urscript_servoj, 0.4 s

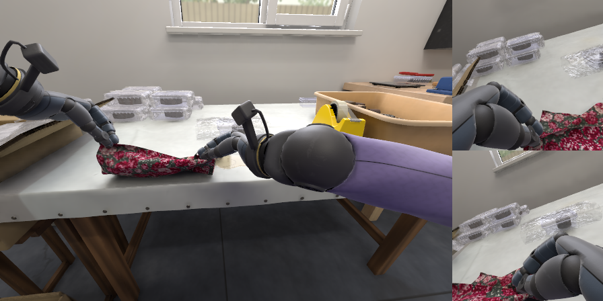R joints 50 29 -67 109 -2 -46 126, 555 2 824, 27 83 -48, 95 -31 -1, 0, tips 18 39 106, 26 42 107, 7 42 107. L joints 111 51 -120 111 45 -40 105, 585 198 853, 7 -41 -91, -98 -17 0, 0, tips 17 -36 107, 26 -42 108, 7 -42 108. Torso joints 245. Head -6 27. Camera 263 -8 988, 88 -9 -46, -10 -100 0
servoj([0.8667, 0.5011, -1.1658, 1.8942, -0.0267, -0.8087, 2.1939]) # right
rq_move(255) # right
set_thumb([0.018, 0.039, 0.106]) # right
set_index([0.026, 0.042, 0.107]) # right
set_middle([0.007, 0.042, 0.107]) # right
servoj([1.9376, 0.8821, -2.0923, 1.9346, 0.7818, -0.6966, 1.8293]) # left
rq_move(255) # left
set_thumb([0.017, -0.036, 0.107]) # left
set_index([0.026, -0.042, 0.108]) # left
set_middle([0.007, -0.042, 0.108]) # left
set_torso([0.245])
set_head([-0.0978, 0.4796])

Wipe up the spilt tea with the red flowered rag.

servoj([1.0139, 0.5408, -1.1560, 1.9573, 0.1596, -0.8823, 2.1508]) # right
set_thumb([0.022, 0.072, 0.086]) # right
set_index([0.026, 0.019, 0.091]) # right
set_middle([0.007, 0.028, 0.099]) # right
servoj([2.0280, 0.9070, -2.0764, 1.9391, 0.9228, -0.6761, 1.7499]) # left
set_thumb([0.022, -0.074, 0.086]) # left
set_index([0.026, -0.018, 0.091]) # left
set_middle([0.007, -0.027, 0.099]) # left
set_torso([0.246])
